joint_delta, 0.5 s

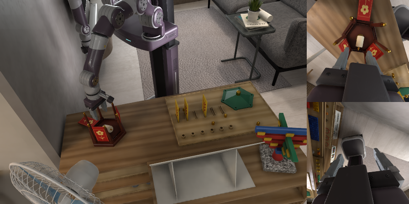R joints -14 23 36 118 1 2 13, 329 -117 170, 0 -1 -100, 0 -100 1, 94. L joints 18 44 31 62 6 43 -97, 537 329 181, 2 -8 -100, -97 -25 0, 54. Torso joints 780. Base. Camera 769 1152 996, -40 -60 -70, -77 63 -10

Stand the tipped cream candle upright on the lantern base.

R500500500500500499500500 L474584519467428429525500
